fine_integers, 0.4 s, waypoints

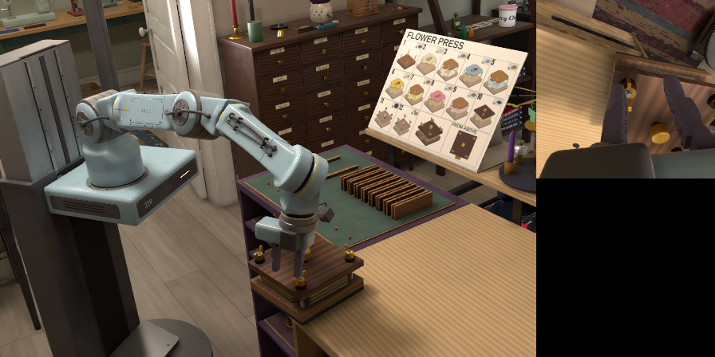R 709 -305 127, -9 -12 -99, -100 3 9, 34. Base. Camera 1143 -1206 788, -42 80 -42, 90 42 -10
70901,-30528,12677,20865,-21423,355,3394,0,0,0

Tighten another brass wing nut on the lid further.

69419,-31199,12660,28623,-12118,-713,3394,1,2,2
